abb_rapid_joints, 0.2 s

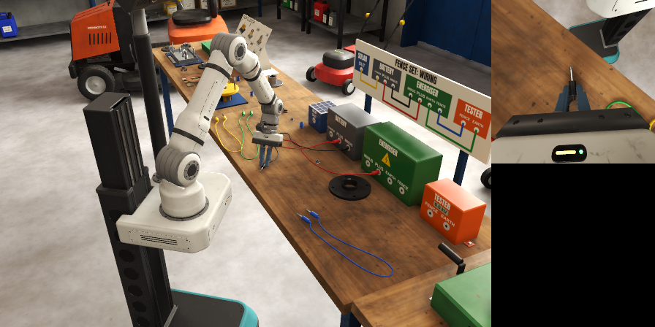R joints -67 38 109 -8 57 170, 246 373 866, -6 -42 -91, -99 14 0, 13. Torso joints 495. Base. Camera 608 -1095 1801, -24 82 -53, 96 26 -5
MoveAbsJ [-66.9,37.7,109.5,-7.5,57.4,170.1], vmax, fine, tool0;
g_MoveTo 12.8;
Set_torso [494.7];
Set_base [0.0,0.0,0.0];

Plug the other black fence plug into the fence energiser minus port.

MoveAbsJ [-67.2,35.8,109.7,-8.2,58.9,168.8], vmax, fine, tool0;
g_MoveTo 0.5;
Set_base [0.2,0.0,0.0];
